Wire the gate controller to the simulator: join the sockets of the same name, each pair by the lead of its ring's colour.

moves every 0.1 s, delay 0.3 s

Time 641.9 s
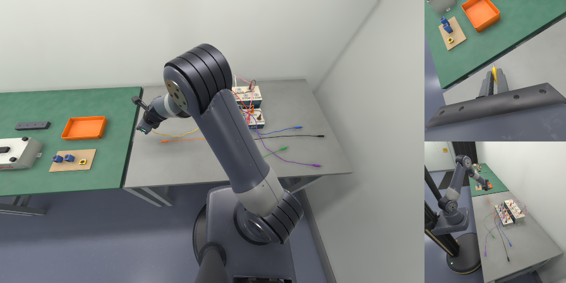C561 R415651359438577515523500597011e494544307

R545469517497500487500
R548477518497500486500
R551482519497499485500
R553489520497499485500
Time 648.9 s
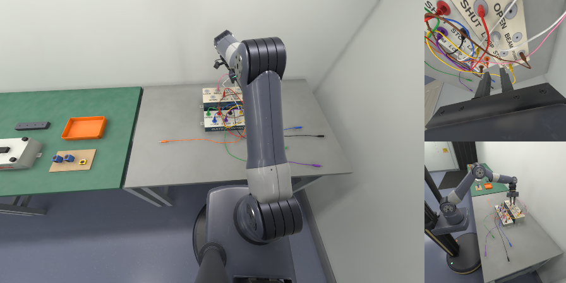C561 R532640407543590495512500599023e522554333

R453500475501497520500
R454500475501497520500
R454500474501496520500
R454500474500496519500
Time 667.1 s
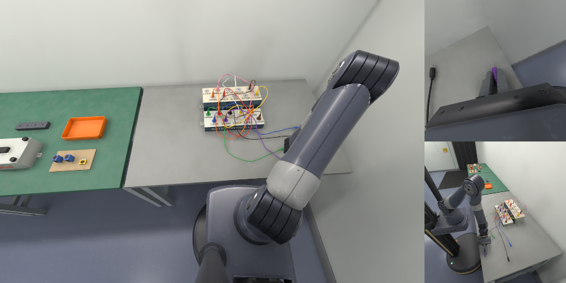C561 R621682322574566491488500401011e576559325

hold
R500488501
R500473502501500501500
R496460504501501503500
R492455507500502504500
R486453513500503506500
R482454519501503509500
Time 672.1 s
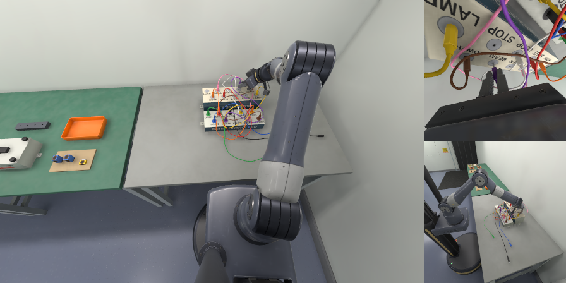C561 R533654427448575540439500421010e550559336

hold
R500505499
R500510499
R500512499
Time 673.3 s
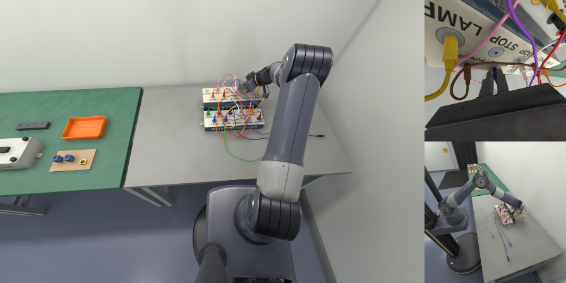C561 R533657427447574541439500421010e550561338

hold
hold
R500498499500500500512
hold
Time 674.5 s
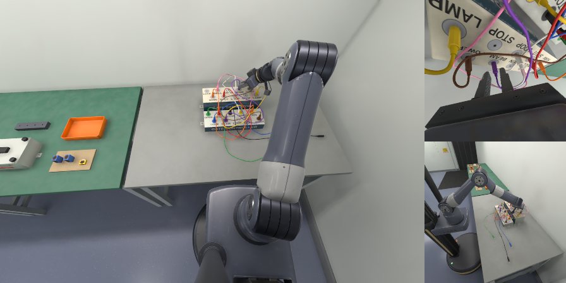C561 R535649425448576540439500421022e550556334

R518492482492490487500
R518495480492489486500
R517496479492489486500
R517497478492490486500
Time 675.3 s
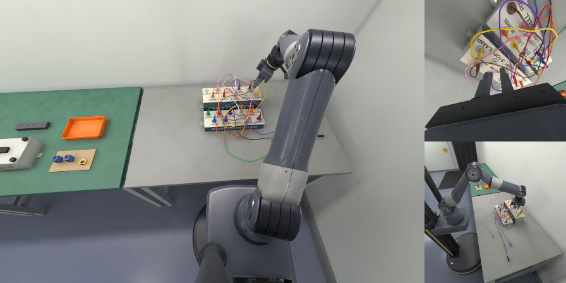C561 R550640409474596510463500407022e549549327

R517500473496489484500
R517499472496489484500
R517499471497490484500
R517499468498490484500
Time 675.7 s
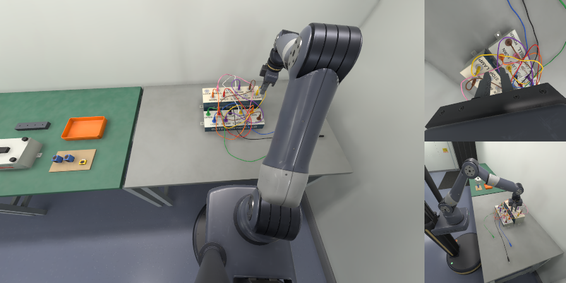C561 R558640399496600501480500402022e546544323

R516499467499490484500
R516498466500489484500
R515500464500489484500
R515503463500490484500
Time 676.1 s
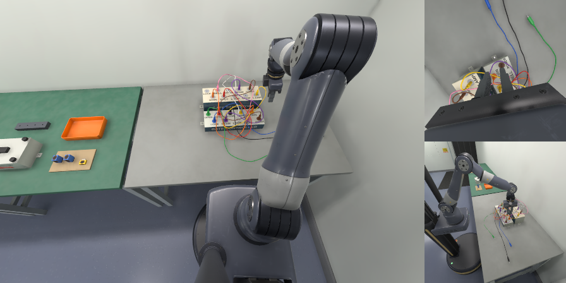C561 R565640385520598499496500400022e543537315

R515507463501490484500
R515513463502490484500
R513518464502490484500
R512522467502491486500
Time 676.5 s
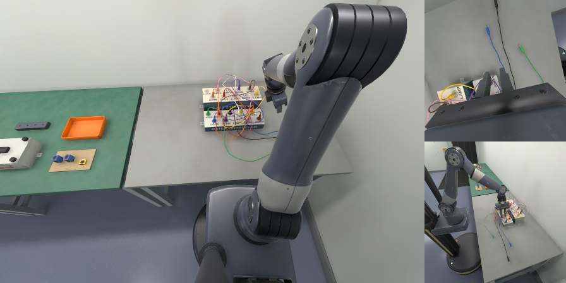C561 R571641372540592504510500401022e540532307

R511526469503492487503
R509529471503493489500
R508530474503493490500
R508530475503493490500
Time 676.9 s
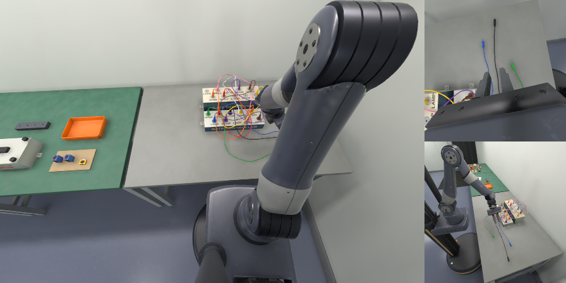C561 R577651355560579516526500403025e539530305

R507530480503494492500
R506529487503496495500
R505524494502498497500
R504516498
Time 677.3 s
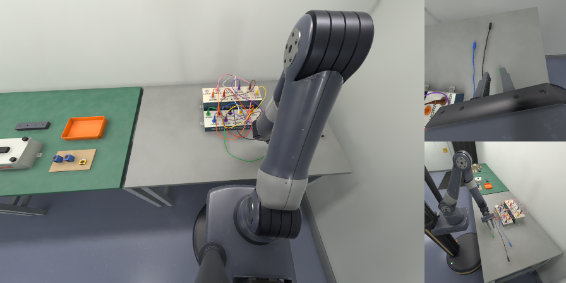C561 R580664344568569525536499407025e540540319

R502509500
R501504500
R501502500
hold
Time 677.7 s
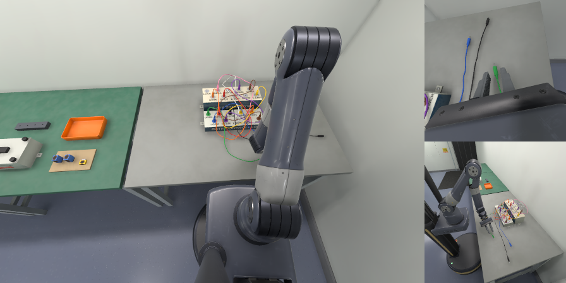C561 R582672342569567527537499407025e541547328

hold
hold
R506507503500500500495
R511514506
R512518507500501500500
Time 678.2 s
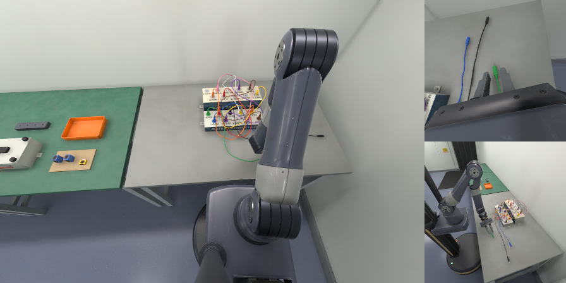C561 R582673342569567527537500407025e542549329

R509518505
R506515503
R504510501
R502505500
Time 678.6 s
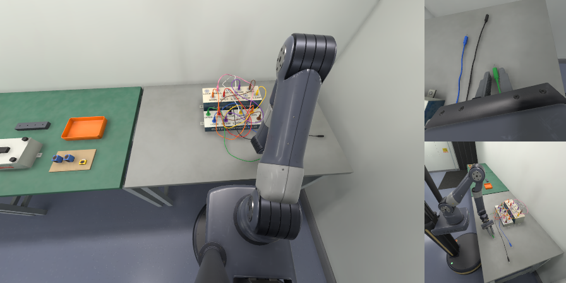C561 R586678344569567527537499407020e545554333

R501503499
R501503499500500501480
hold
hold
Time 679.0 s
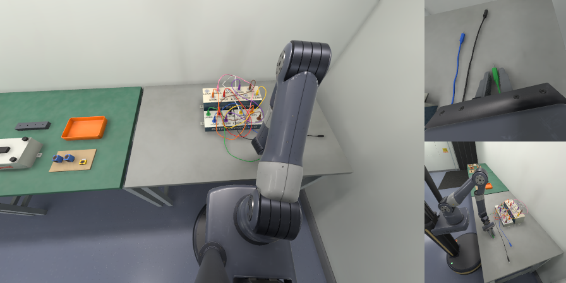C561 R587682346570567527536499407020e548559337

hold
hold
hold
hold
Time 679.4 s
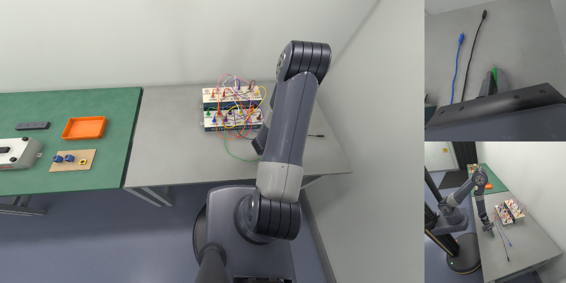C561 R588682345570567527536499407011e548559337

hold
R500489502
R500474502
R501461499
R501456498
R499454499
R498457501500501501500
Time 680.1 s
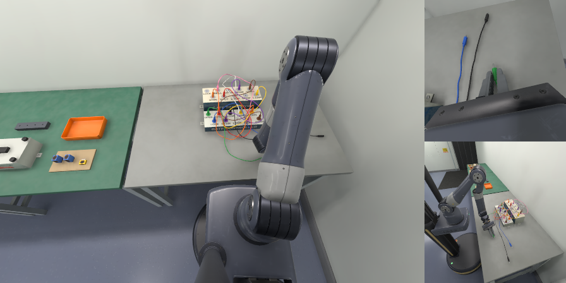C561 R587675345569567527536500407011e547548328

R493466507498503504500
R487475515496505508500
R482487520496506512500
R480493523496507514500
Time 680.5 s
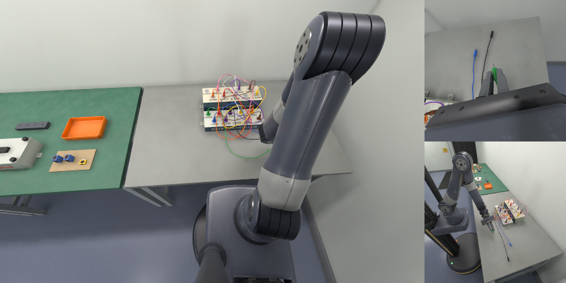C561 R587656346568568526535500406011e542533308

R478496525496507515500
R475496527496508517500
R473495528496508518500
R473494528497508518500
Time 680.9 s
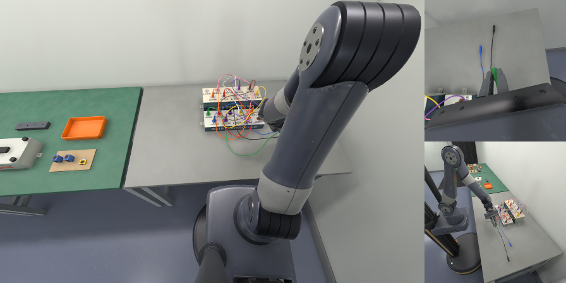C561 R579650356557581515526500403011e540530304

R473494528497508518500
R473494529498508518500
R473494529499508518500
R473493529499508518500
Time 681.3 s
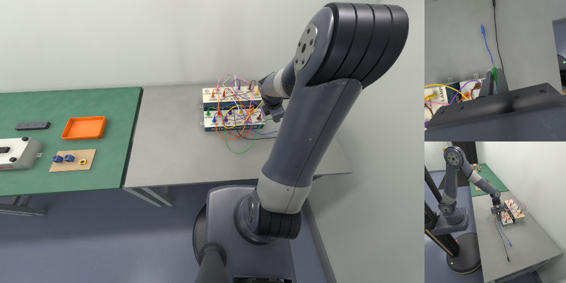C561 R567648368536593505514500401011e540532308

R473492529500508517500
R473492530501509517500
R473492530501509518500
R474492530501508518500
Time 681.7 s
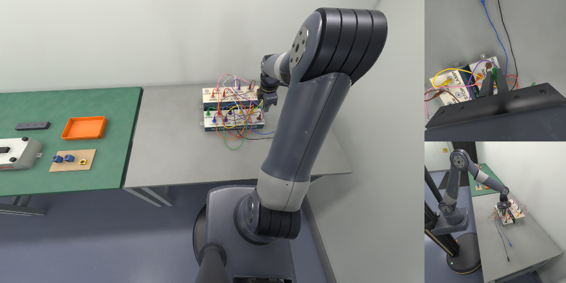C561 R555645381510599500502500400011e541537314

R474492531502508518500
R474491531503508517500
R473490531504508517500
R473490531504508517500
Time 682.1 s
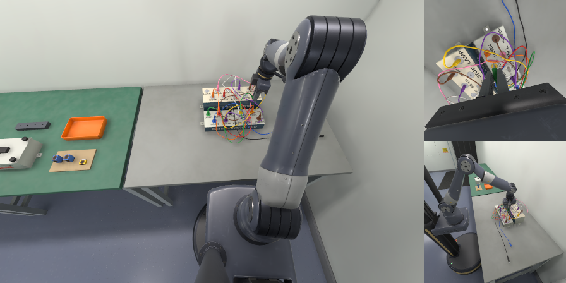C561 R543642395484599501489500401011e543542322

R474490532504509517500
R475490531505509517500
R474490532506508517500
R476493531506508516500
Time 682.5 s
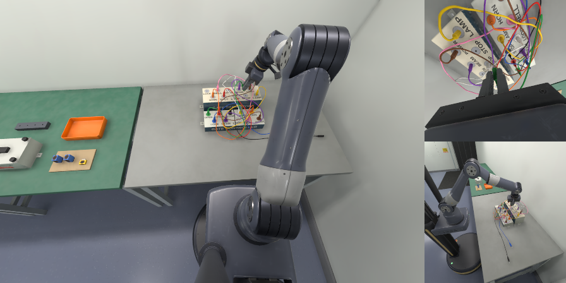C561 R533638408463593508478500402011e544547327

R482511523504506512500
R489528514503504508500
R495533506502502504500
R499528500
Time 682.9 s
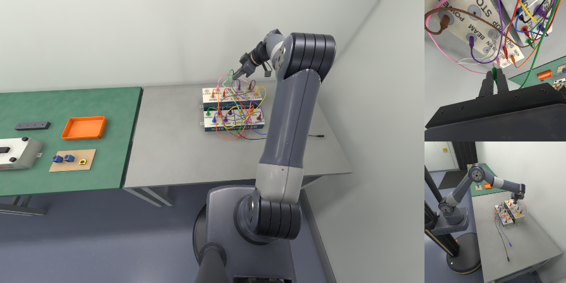C561 R521635422444580520466500406011e544553333

R500519499
R500512499
R500505499
R501503499
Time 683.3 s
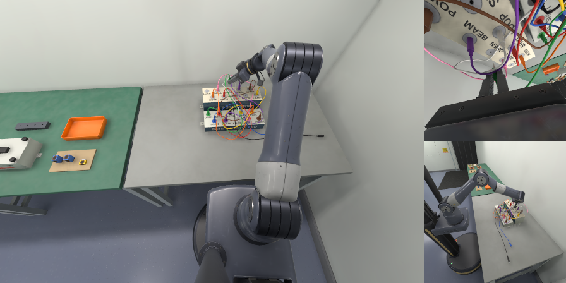C561 R518647426438575525463500407011e545561338

R501501499
hold
hold
hold
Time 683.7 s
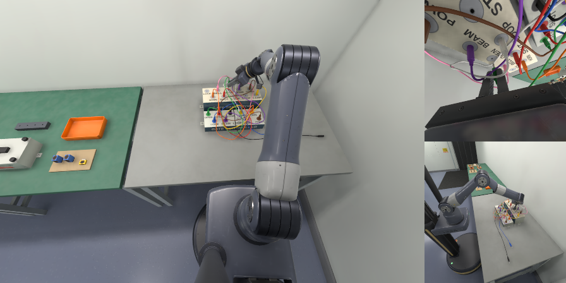C561 R518651426439575524463500407011e545562339

hold
R501499498
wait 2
R500499499
hold
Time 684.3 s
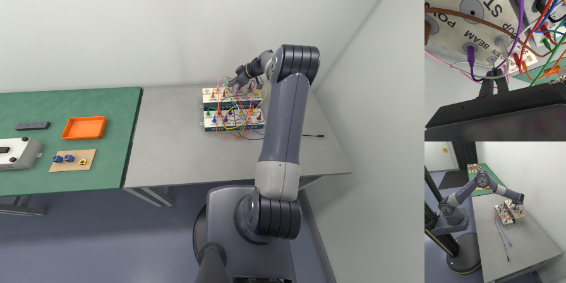C561 R518651426439575524463500407011e545562339

hold
R500504500
R500510500
R500511500
R500508499
R500504499
R500503499
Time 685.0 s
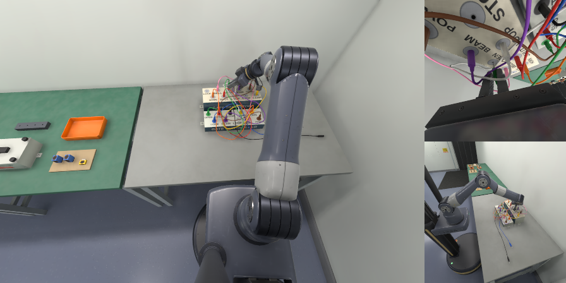C561 R518655426439575524463500407011e545564340

hold
hold
hold
R500506499
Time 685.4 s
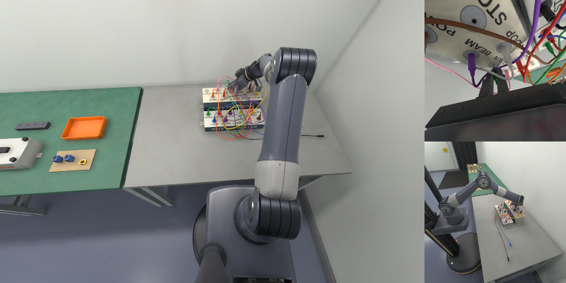C561 R518655426439575524463500407011e545565341

R500511499
R500513499
R500514499
R500512499
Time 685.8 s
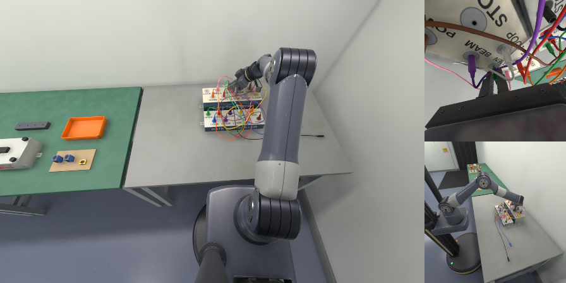C561 R518657426438575524463500407011e545566342

hold
R500507499
R500504499
R500501499
R500498499
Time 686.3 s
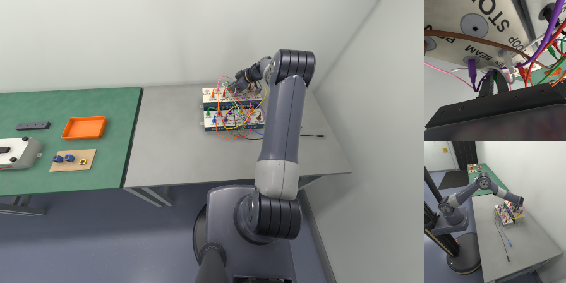C561 R518658426438574525463500407011e545567342

hold
hold
R500498499
R500498499501500500512
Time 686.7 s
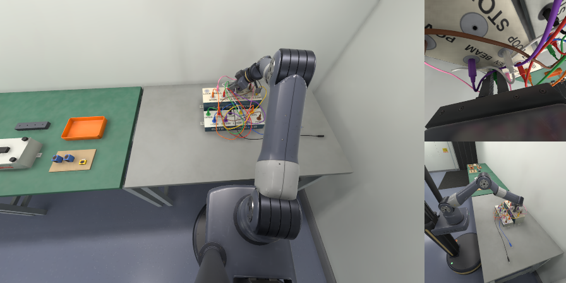C561 R518658426439575524463500407011e545566341

hold
hold
hold
R502495498
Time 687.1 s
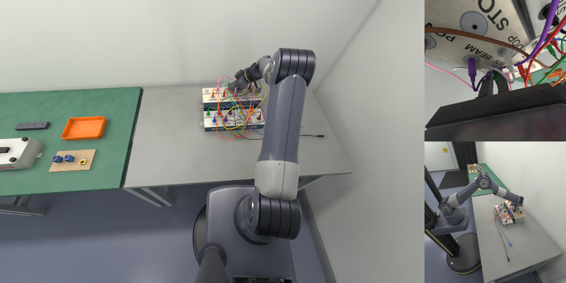C561 R518657426439575525463501407021e545565341

R505482497
R510471494499500499500
R519465489498500496500
R528469484497498492500
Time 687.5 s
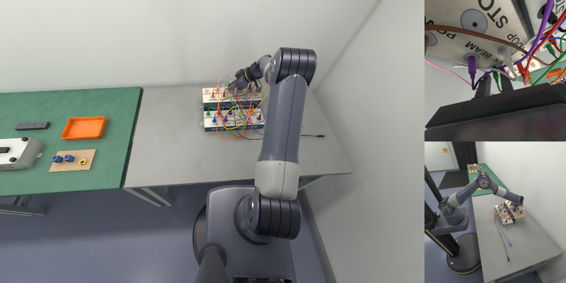C561 R519654425439575525463500407023e545564340

R537479478495496488500
R542490474494496484500
R546494472494496482500
R546496471494495482500
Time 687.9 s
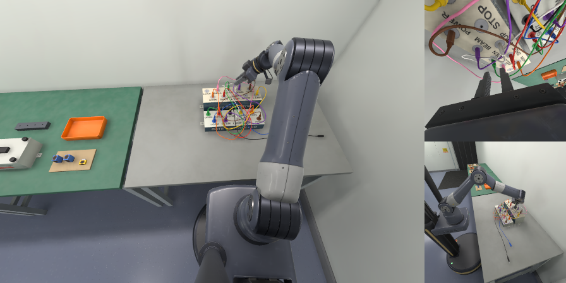C561 R528642421445581521465500406023e547556335

R546498472494495482500
R545499473495495482500
R546500473495496482500
R547500472495496481500
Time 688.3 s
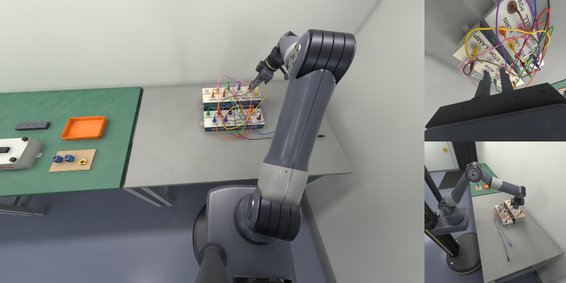C561 R551640407470595509472500404023e550548327

R547500472495495481500
R547500473496495481500
R546500474497495481500
R546499473497495481500
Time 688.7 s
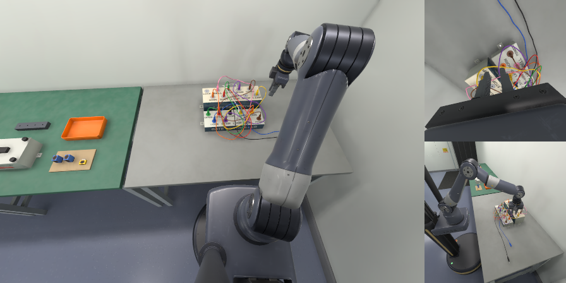C561 R571640396497600501479500402023e552544322

R546499473497495481500
R546501474497496481500
R546504475497496481500
R546510475498495481500
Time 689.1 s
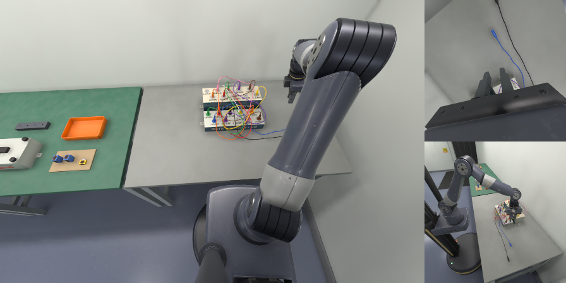C561 R589640386521598497486500401023e553541318

R545517475499495481500
R544525476499495482500
R539532479499496484500
R536538480499496485503
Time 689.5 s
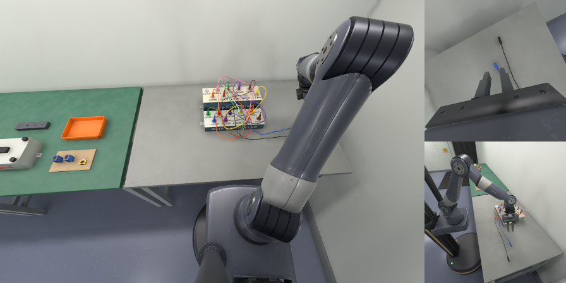C561 R612644373551586497493500400023e556539315

R532540482500496486500
R528539485500497488500
R520534490500498492500
R512527494500499496500
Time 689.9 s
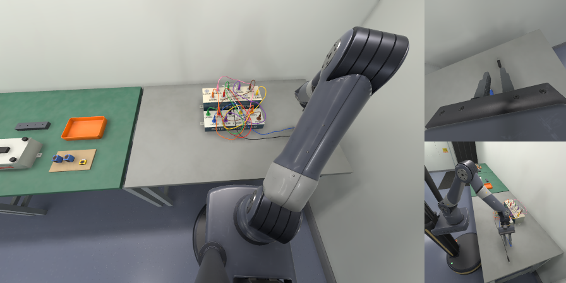C561 R628659365569572499499500400026e564548321

R506518497
R503510499
R501505500
R500503499
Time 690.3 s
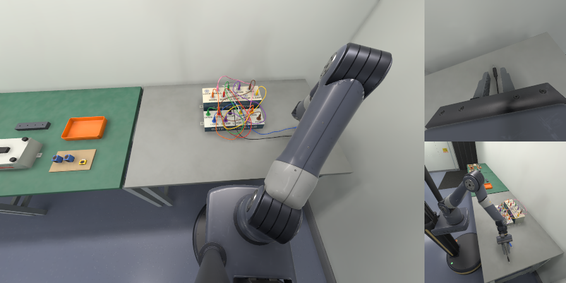C561 R634670362574567500501499400026e570555326

hold
hold
hold
hold
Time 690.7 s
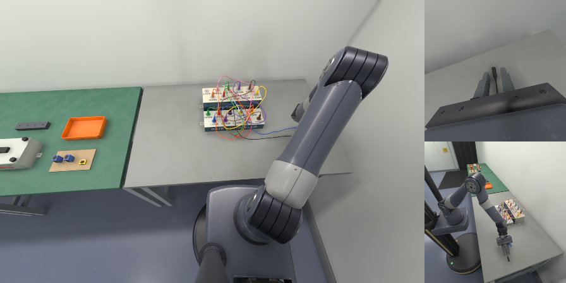C561 R634673362574567500501500400026e571558327

hold
R499500500
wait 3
R505507502500500499494
R511514504
R512518504
R509517503
